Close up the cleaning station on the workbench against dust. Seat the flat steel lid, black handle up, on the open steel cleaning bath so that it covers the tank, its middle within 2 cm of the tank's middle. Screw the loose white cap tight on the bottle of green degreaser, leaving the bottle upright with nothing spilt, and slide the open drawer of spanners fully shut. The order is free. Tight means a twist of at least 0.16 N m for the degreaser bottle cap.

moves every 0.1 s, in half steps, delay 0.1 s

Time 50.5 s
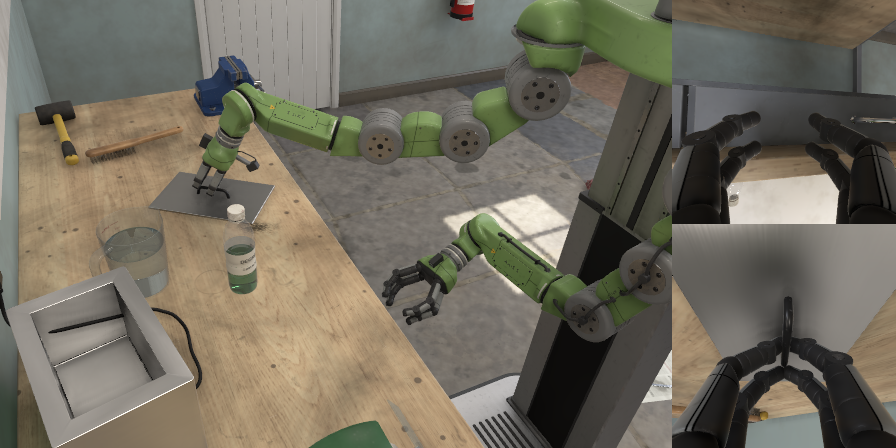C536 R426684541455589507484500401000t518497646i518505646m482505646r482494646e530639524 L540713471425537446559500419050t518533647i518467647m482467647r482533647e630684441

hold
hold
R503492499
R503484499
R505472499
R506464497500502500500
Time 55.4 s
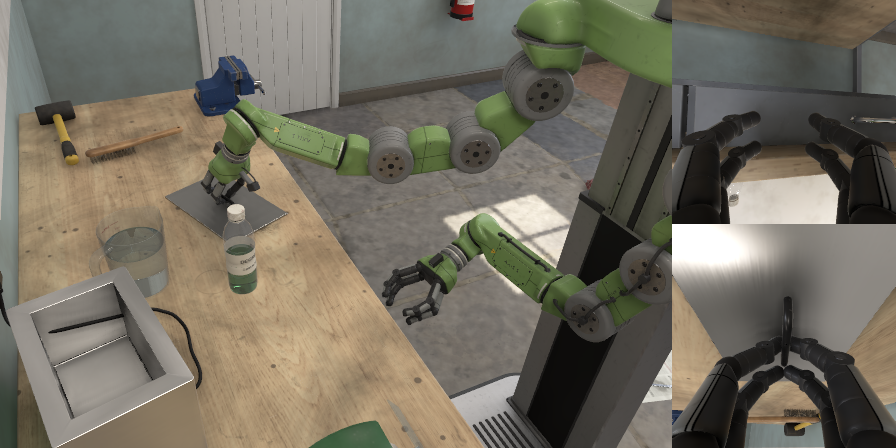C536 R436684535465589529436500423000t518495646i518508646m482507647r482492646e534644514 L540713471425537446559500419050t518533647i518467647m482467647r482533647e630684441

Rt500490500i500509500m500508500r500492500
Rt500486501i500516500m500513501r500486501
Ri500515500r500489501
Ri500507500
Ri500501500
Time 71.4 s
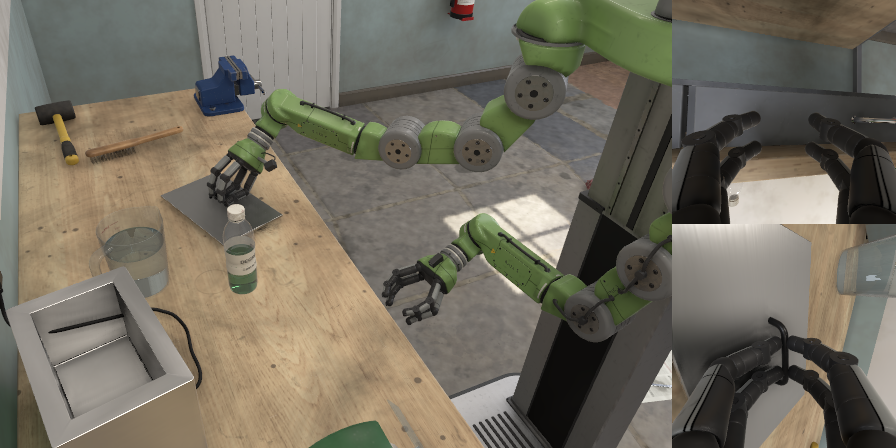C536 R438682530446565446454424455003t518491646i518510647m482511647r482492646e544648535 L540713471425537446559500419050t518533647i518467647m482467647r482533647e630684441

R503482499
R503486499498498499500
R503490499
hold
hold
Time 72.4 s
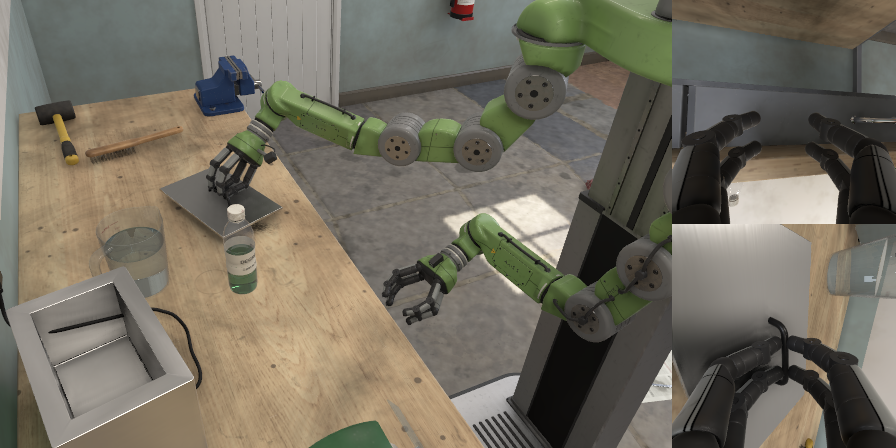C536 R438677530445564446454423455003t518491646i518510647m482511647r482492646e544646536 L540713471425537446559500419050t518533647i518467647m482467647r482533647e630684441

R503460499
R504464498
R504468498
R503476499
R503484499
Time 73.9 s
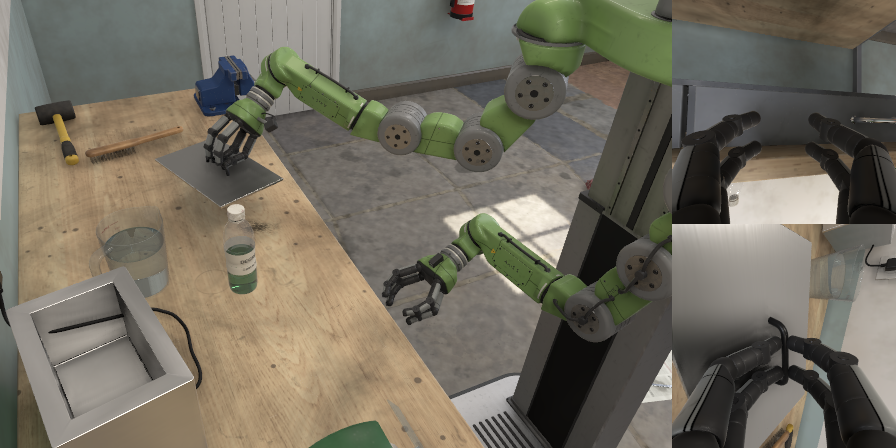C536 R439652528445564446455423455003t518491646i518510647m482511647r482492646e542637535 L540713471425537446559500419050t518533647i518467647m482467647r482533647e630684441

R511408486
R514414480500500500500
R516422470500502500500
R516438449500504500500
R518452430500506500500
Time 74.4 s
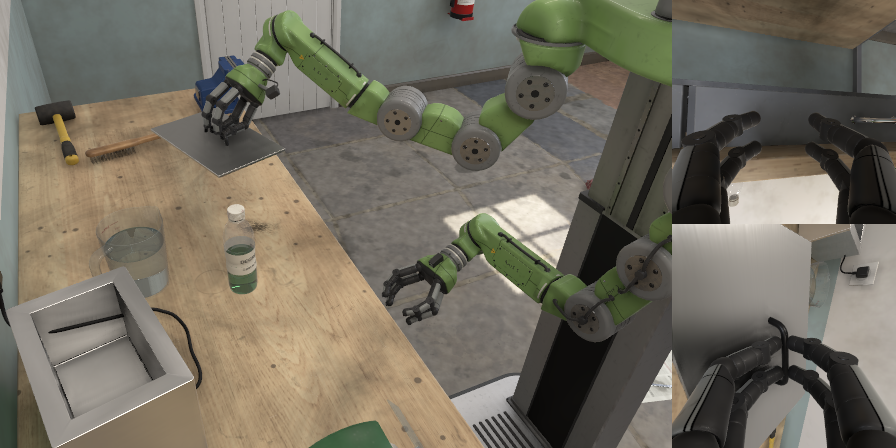C536 R442632521444564447454423456003t518491646i518510647m482511647r482492646e542629533 L540713471425537446559500419050t518533647i518467647m482467647r482533647e630684441

R520468412500506500500
R521476401500508500500
R521482397500508500500
R523482395500508500500
R523482398500508500500
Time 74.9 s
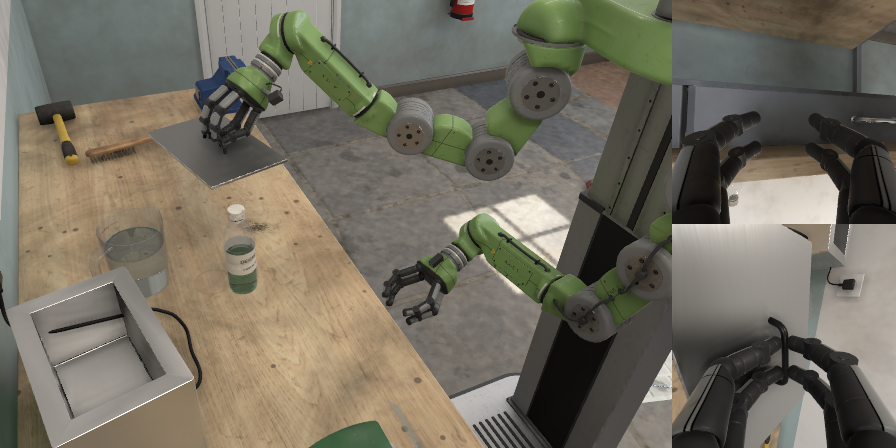C536 R446627497441564452451423459003t518491646i518510647m482511647r482492646e545632519 L540713471425537446559500419050t518533647i518467647m482467647r482533647e630684441

R523482398500508500500
R520484396500508500500
R517486396500506500500
R511490399497504501500
R504494403
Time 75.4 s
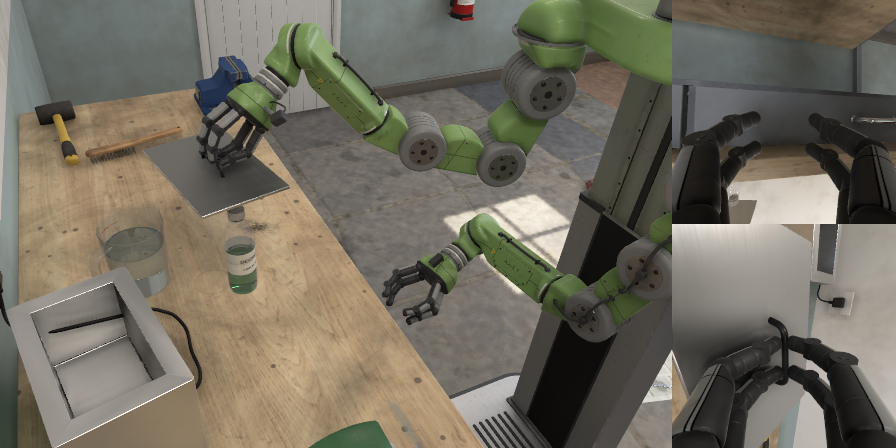C536 R449624471438564455448423462003t518491646i518510647m482511647r482492646e547633506 L541713471425537446559500419050t518533647i518467647m482467647r482533647e630684441

R500500402500502500500e490500450
R499500404
R497502403
R496500405
R498502406
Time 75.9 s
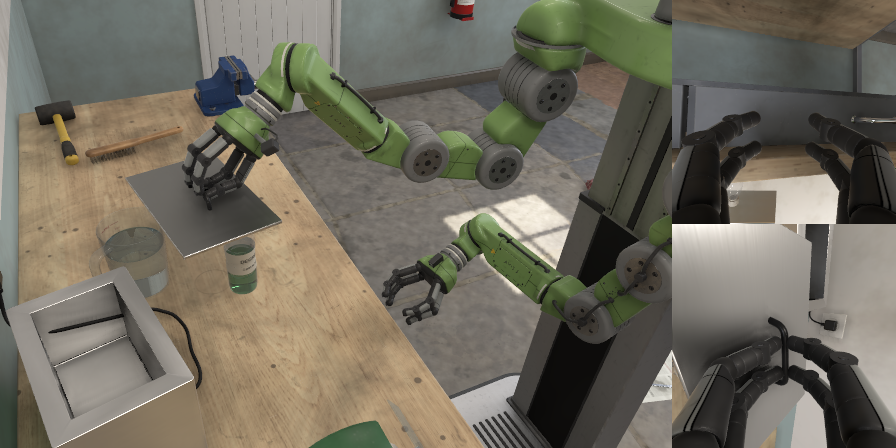C536 R447625446438565456447424463003t518491646i518510647m482511647r482492646e545631493 L540713471425537446559500419050t518533647i518467647m482467647r482533647e630685441

R498500406
R498502406
R496502405
R495502406
R495502411
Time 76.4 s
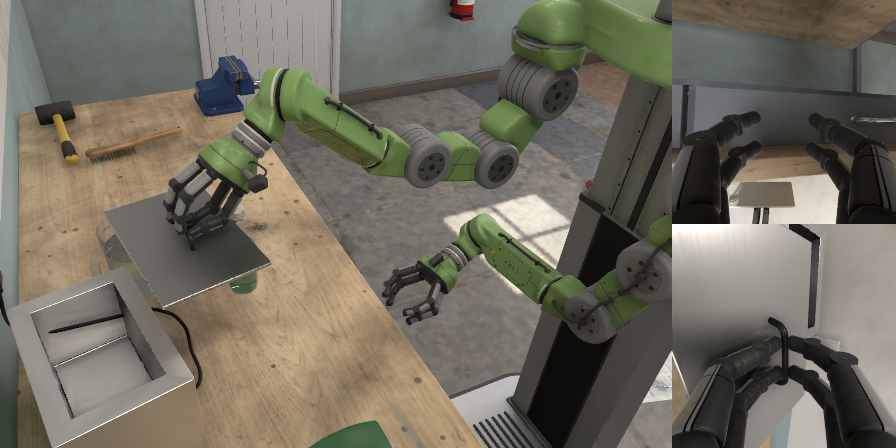C536 R445626422438565456447424463003t518491646i518510647m482511647r482492646e543625481 L540713471425537446559500419050t518533647i518467647m482467647r482533647e630685441

R490504422
R484506433
R481508442
R478510450
R476510454t500510495i500483491
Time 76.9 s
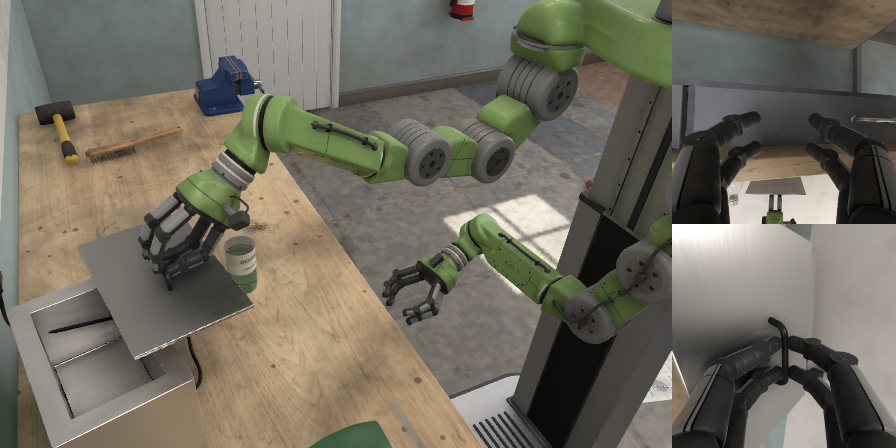C536 R440629405438565456447424463003t518491646i518510647m482511647r482492646e539617471 L541713471425537446559500419050t518533647i518467647m482467647r482533647e630685441

R475510455
R478510459
R481508466
R488504477
R494500487
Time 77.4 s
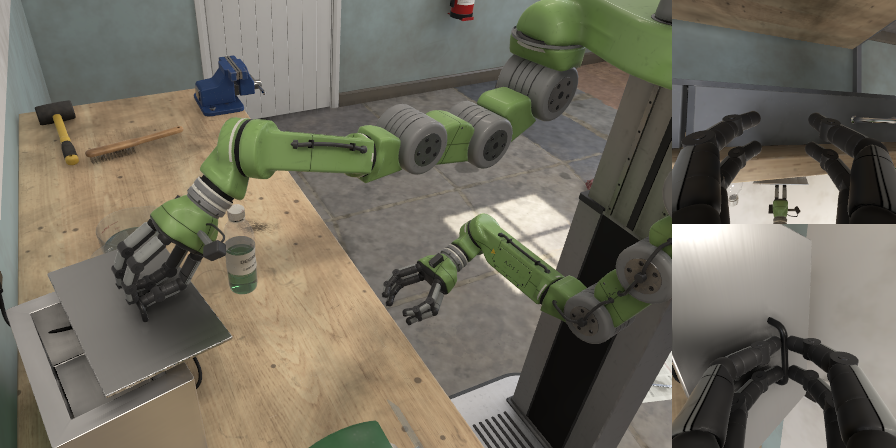C536 R434632394438565456447424463003t518491646i518509646m482510646r482492646e535607466 L540713471425537446559500419050t518533647i518467647m482467647r482533647e630685441

hold
R502496501
hold
Rt500511495i500485493m500483492r500515493
hold
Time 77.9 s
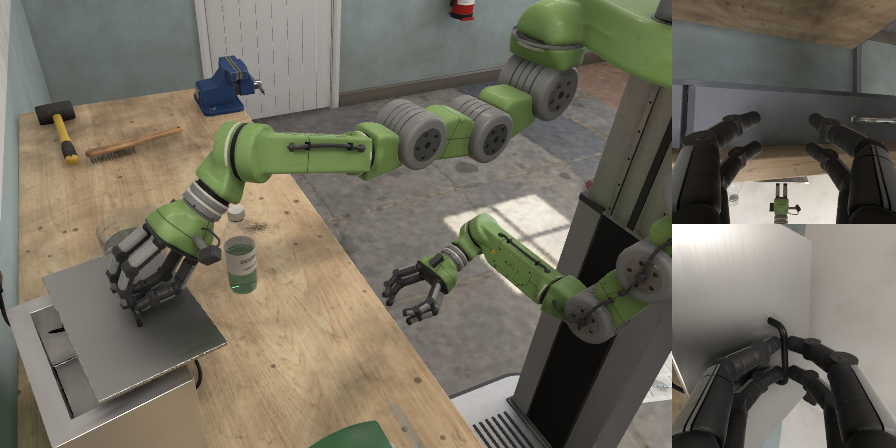C536 R433632394438564456447423463003t518491646i518509646m482510646r482492646e535606465 L541713471425537446559500419050t518533647i518467647m482467647r482533647e630685441

hold
R503498502
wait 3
R503500502
R503506502
R502514501
R503518499
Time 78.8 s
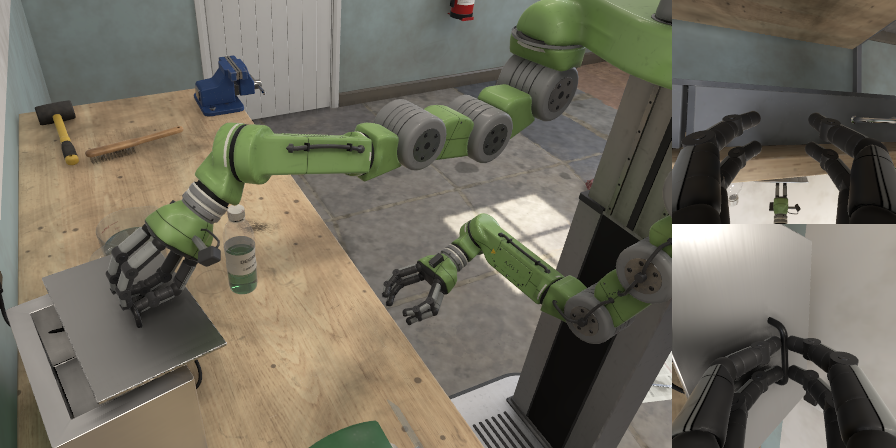C536 R433633394438564456447424463003t518491646i518509646m482510646r482492646e535607465 L541713471425537446559500419050t518533647i518467647m482467647r482533647e630685441

R503520499
R504520500
R504516500
R504512500
R504504500
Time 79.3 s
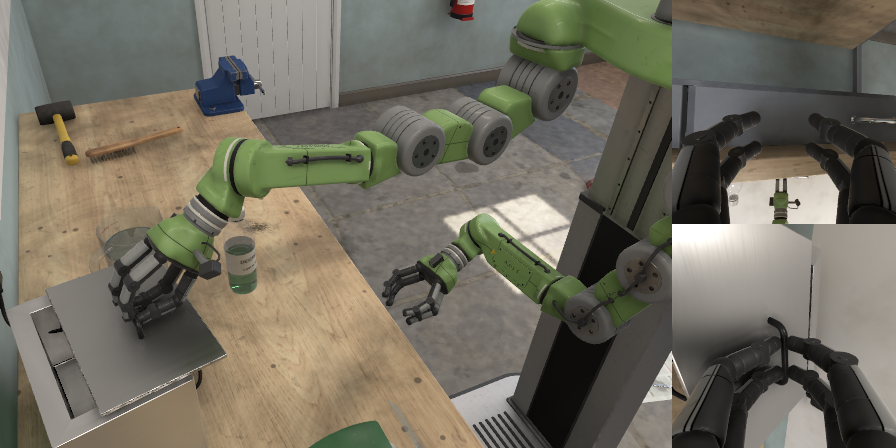C536 R433639394438564456447424463003t518491646i518509646m482510646r482492646e535610465 L540713471425537446559500419050t518533647i518467647m482467647r482533647e630685441

R504502500
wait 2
R503500502t500508497i500488495m500487494r500512495
Rt500503499i500496498m500495498r500504498
Rt500499500i500501500m500501500r500499500
Rt500499500i500501500m500501500r500499500
R503500499t500498500i500501500m500501500r500498500
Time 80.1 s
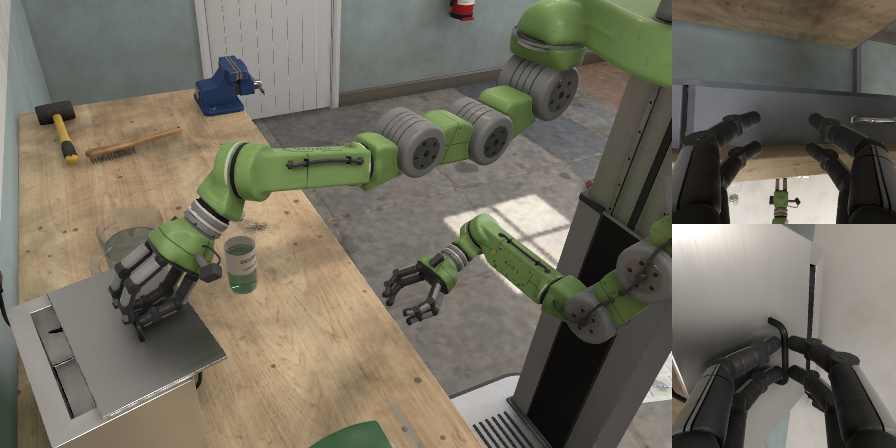C536 R433639394437564456448423463006t518489647i518511647m482512647r482491646e535610465 L541713471425537446559500419050t518533647i518467647m482467647r482533647e630685441

Rt500498500i500502500m500502500r500497500
Rt500494500i500505500m500505500r500492500
Rt500494500i500506500m500506500r500490500
Rm500504500r500488501
Rr500488501
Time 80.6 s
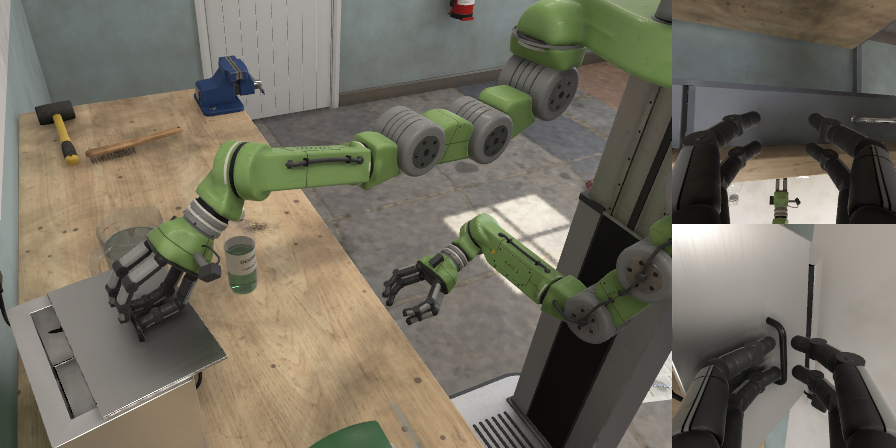C536 R433639393437564456448423463018t518483647i518517647m482518647r482488645e535609465 L541713471425537446559500419050t518533647i518467647m482467647r482533647e630685441

Rr500488502
R503504502r500488502
Rr500488503
R503502502r500488503
R507500504r500488503
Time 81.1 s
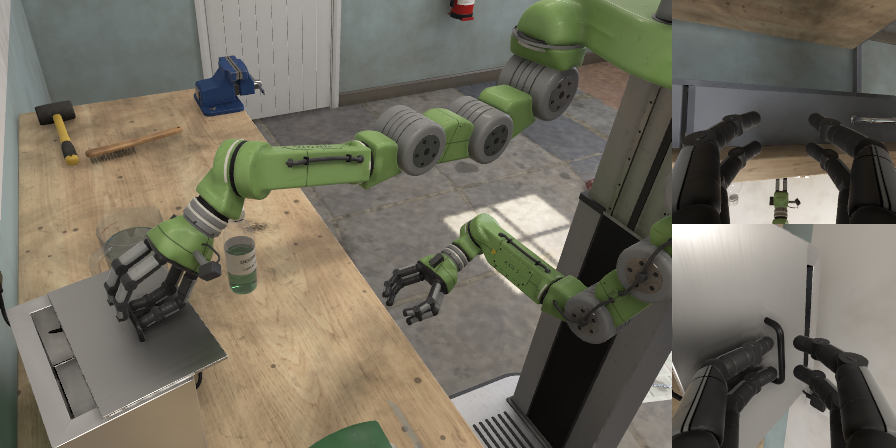C536 R433638393437564456448423463020t518482647i518518647m482518647r482483646e535609465 L541713471425537446559500419050t518533647i518467647m482467647r482533647e630685441

R514492508
R520488514
R523482516
R523478516r500498501
R519478511r500505500
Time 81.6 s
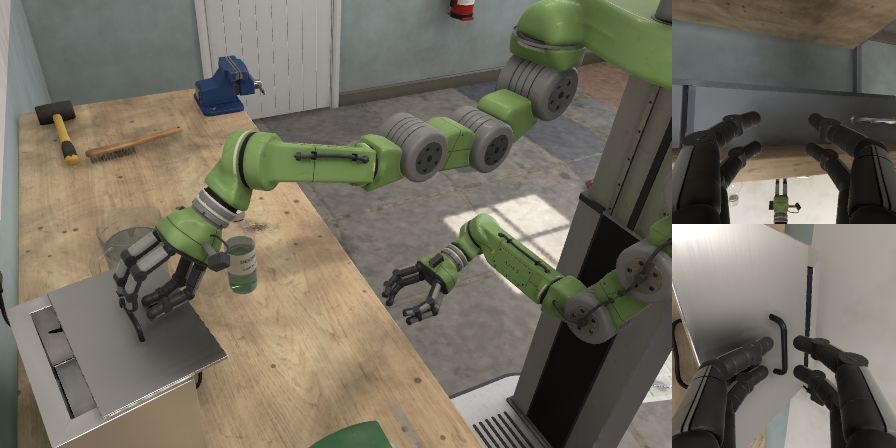C536 R437635396437564456448423463020t518482647i518518647m482518647r482473648e537614467 L540713471425537446559500419050t518533647i518467647m482467647r482533647e630685441

R515486506r500508499
hold
R504496500r500505499
hold
R503498502
hold
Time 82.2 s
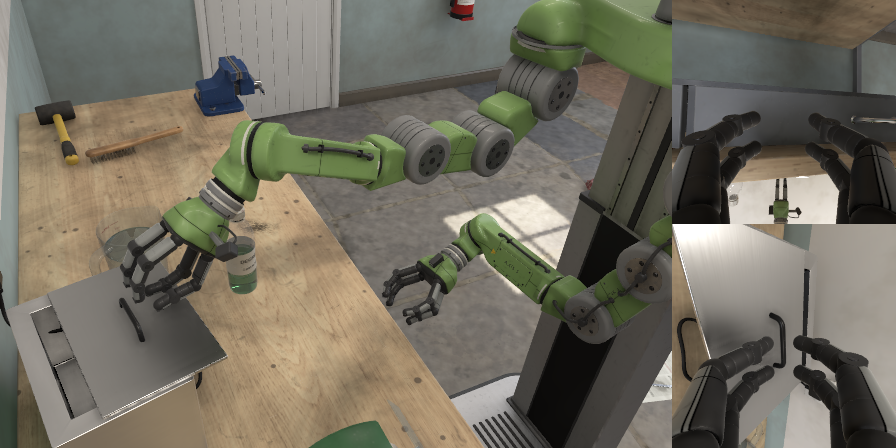C536 R438633397438564456448423463020t518482647i518518647m482518647r482481647e538615468 L540713471425537446559500419050t518533647i518467647m482467647r482533647e630685441

hold
R504496500494506499500t500498500i500502500m500502500r500498500
R506496501485512498500t500494500i500506500m500506500r500494500
R508494502471520494500
R509492505459528490500
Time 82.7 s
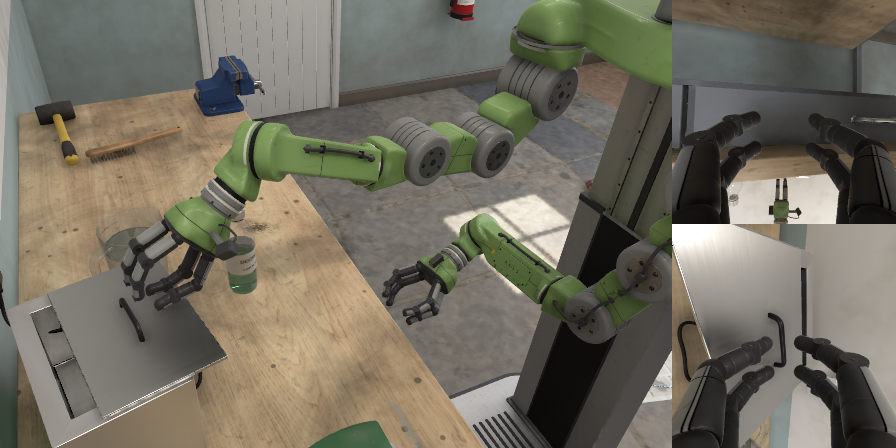C536 R439633398436562455445422471027t518478647i518521647m482521647r482479647e540618469 L541713471425537446559500419050t518533647i518467647m482467647r482533647e630685441

R510492506452532488500
R511492504448534486500
R511492504446532485500
R510492503444530485500
R506500501444528485500
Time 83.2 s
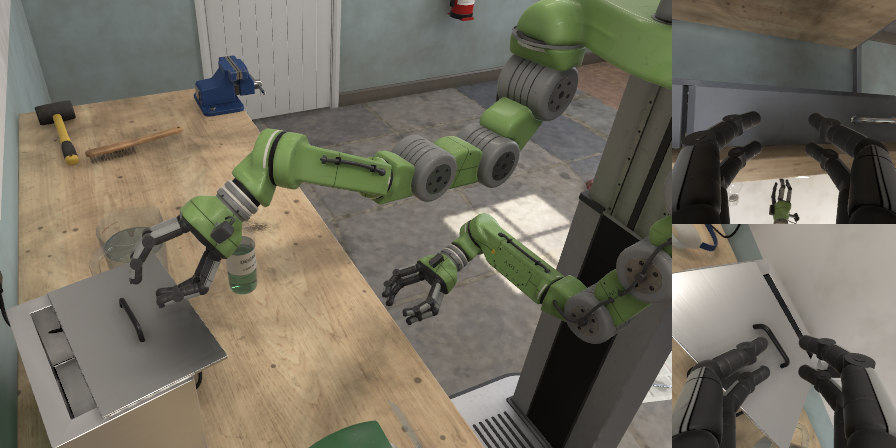C536 R440631399429549449434428523032t518476647i518524647m482524647r482476647e545629472 L541713471425537446559500419050t518533647i518467647m482467647r482533647e630685441

R503504499444526485500
R499508497443524483500
R499512497443522483500
R499512497442520484500
R498512496443518483500
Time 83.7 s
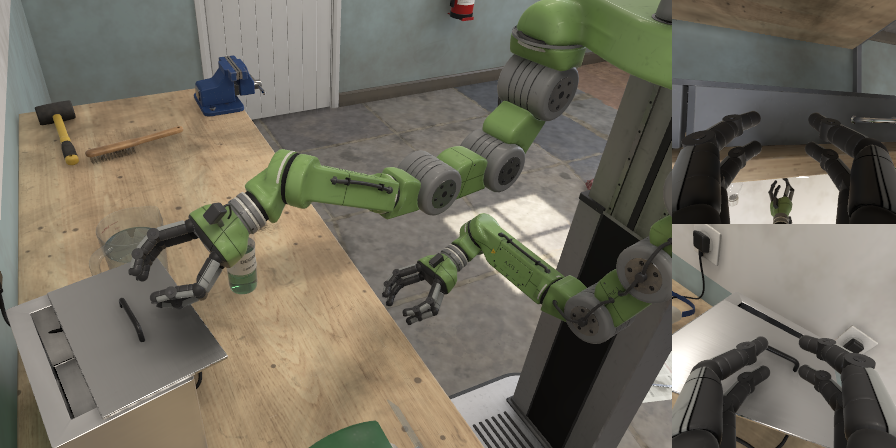C536 R440632398423533445436461566032t518476647i518524647m482524647r482476647e548638475 L541713471425537446559500419050t518533647i518467647m482467647r482533647e630685441

R496512495448516481500
R494514494457512482500
R495510492470508487500
R496506495483504493500
R499502497493502496500
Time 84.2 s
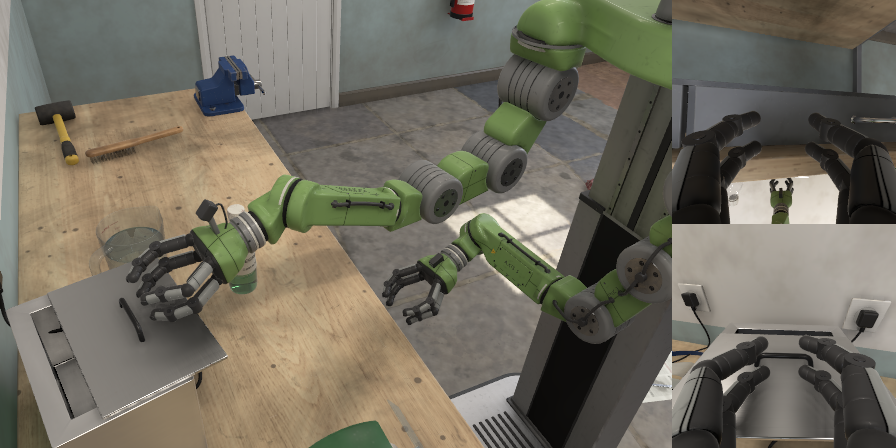C536 R438635397421522443441498581032t518476647i518524647m482524647r482476647e549641475 L541713471425537446559500419050t518533647i518467647m482467647r482533647e630685441

hold
hold
hold
R501498498
R499498495
R493498491
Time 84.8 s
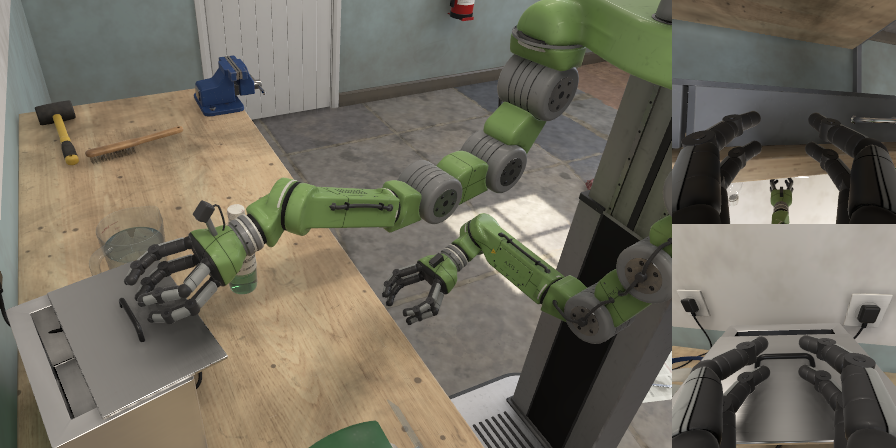C536 R437635397421522443442500581032t518476647i518524647m482524647r482476647e548641475 L541713471425537446559500419050t518533647i518467647m482467647r482533647e630685441

R488498488
R486496489
R486496489
R487498487
R487498487
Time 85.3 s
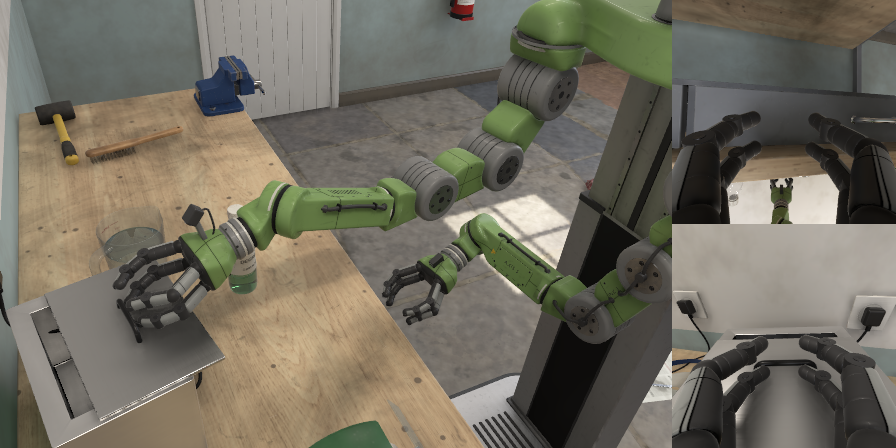C536 R434635394421522443442500581032t518476647i518524647m482524647r482476647e545637472 L541713471425537446559500419050t518533647i518467647m482467647r482533647e630685441

R487498487
R487498487
R485498486
R485498486
R485496486
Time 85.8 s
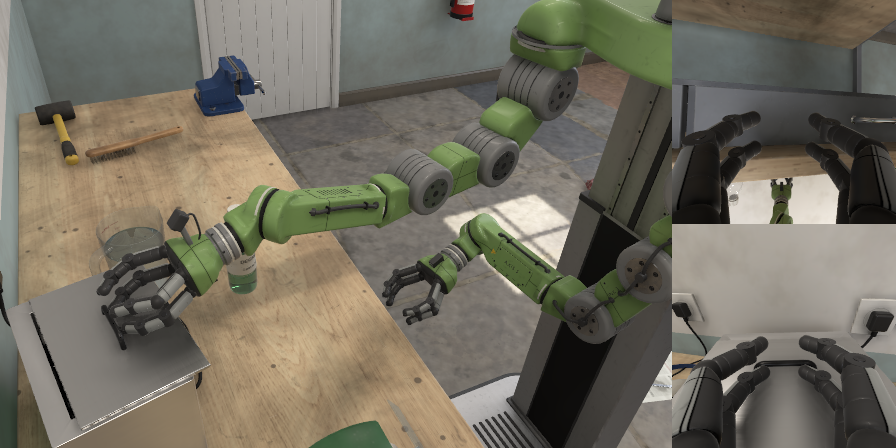C536 R429635390421523443442500581032t518476647i518524647m482524647r482476647e541631470 L541713471425537446559500419050t518533647i518467647m482467647r482533647e630685441

R487496487
R488496488
R489498491
R492498493
R496498495
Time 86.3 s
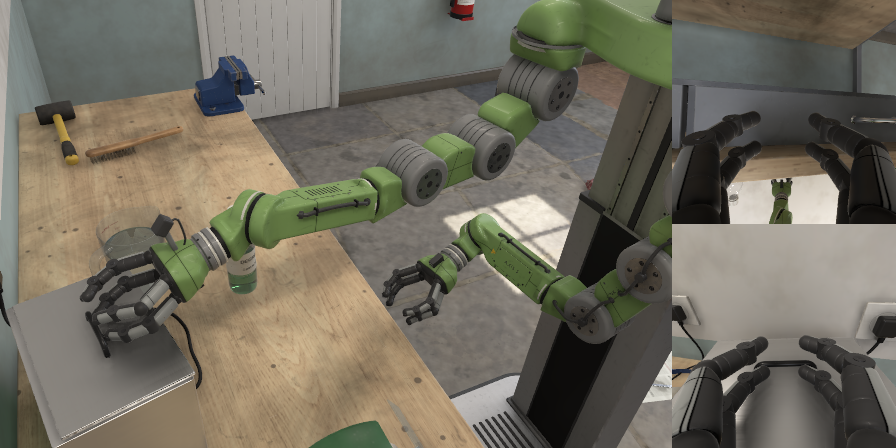C536 R425635387421523443442500581032t518476647i518524647m482524647r482476647e538625467 L541713471425537446559500419050t518533647i518467647m482467647r482533647e630685441

R499498497
hold
hold
hold
R509496505t500495500i500505500m500505500r500495500
R517494510t500489500i500511500m500512500r500489500
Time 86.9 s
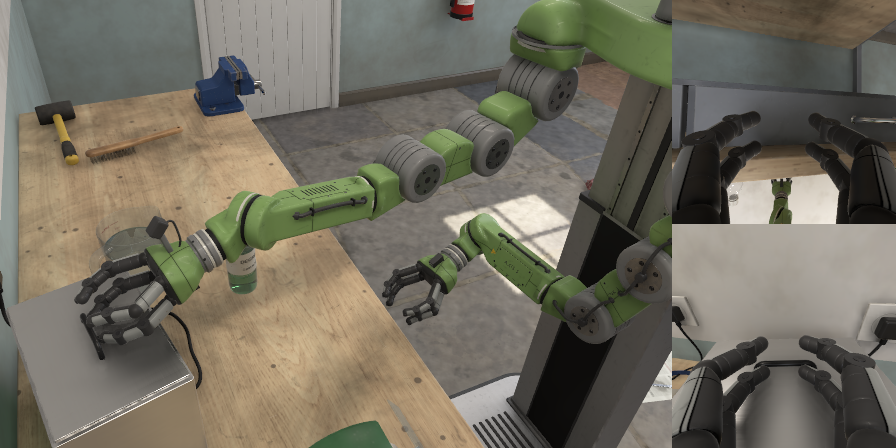C536 R424635387421523443442500581032t518476647i518524647m482524647r482476647e538624467 L541713471425537446559500419050t518533647i518467647m482467647r482533647e630685441

R530490520t500487500i500513500m500514500r500487500
R543482530i500510500
R557472541
R568462547m500502500
R573454550e545552534 Le500498500
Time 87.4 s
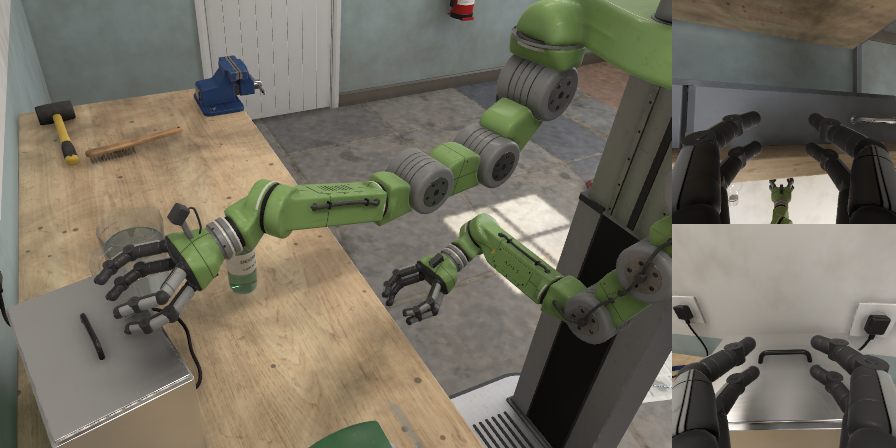C536 R434631394421523443442500581059t518463647i518537647m482538647r482463647e547637474 L541713471425537446559500419050t518533647i518467647m482467647r482533647e630685441

R574450551
R573452550
R569456548
R555464537500500500500
R536474526
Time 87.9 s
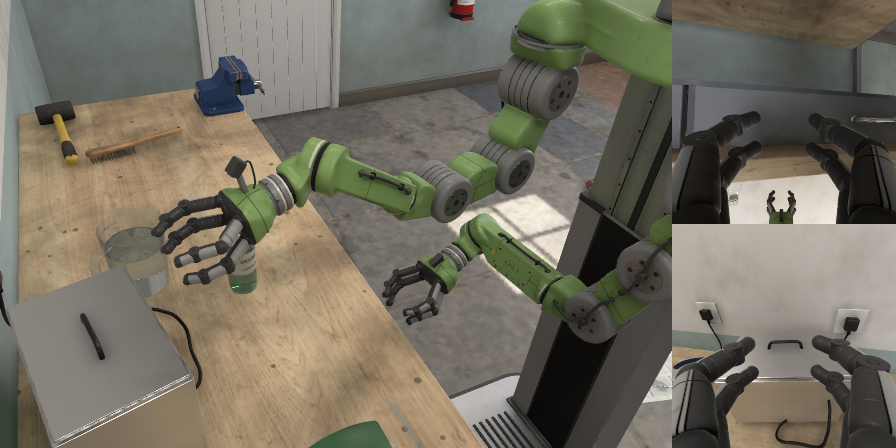C536 R452620407421522443442500581059t518462647i518538647m482538647r482462647e557645481 L541713471425537446559500419050t518533647i518467647m482467647r482533647e630684441

R517488510
hold
hold
hold
hold
